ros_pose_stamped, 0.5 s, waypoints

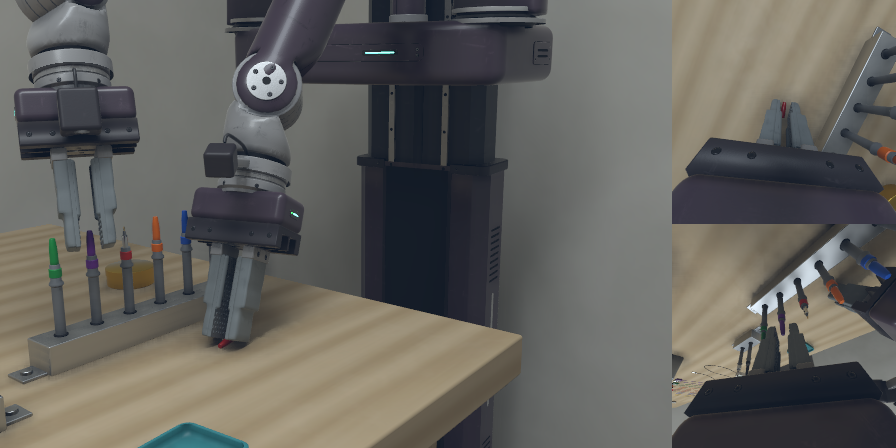R 603 51 109, 20 31 -93, -84 55 0, 17. L 523 129 17, 40 8 -91, 18 -98 -1, 13. Camera 983 553 251, -81 -54 -22, -55 83 -1
right_pose: {position: {x: 0.6026, y: 0.0509, z: 0.1087}, orientation: {x: -0.468, y: 0.864, z: 0.090, w: 0.162}}
right_gripper: {position: 0.0166}
left_pose: {position: {x: 0.5226, y: 0.1290, z: 0.0169}, orientation: {x: -0.973, y: -0.088, z: -0.210, w: 0.022}}
left_gripper: {position: 0.0131}

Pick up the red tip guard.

right_pose: {position: {x: 0.6023, y: 0.0504, z: 0.1461}, orientation: {x: -0.468, y: 0.864, z: 0.090, w: 0.163}}
left_pose: {position: {x: 0.5228, y: 0.1289, z: 0.0148}, orientation: {x: -0.973, y: -0.089, z: -0.211, w: 0.022}}
left_gripper: {position: 0.0127}
